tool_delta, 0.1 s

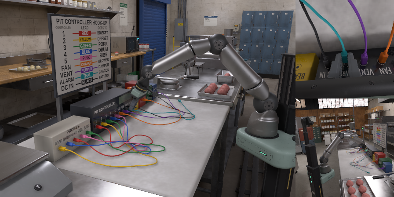R -81 422 1369, -39 90 18, -40 1 -92, 12. Camera 478, 0 26 97, 100 -1 0

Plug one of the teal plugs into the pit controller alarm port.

R497500500499500500488
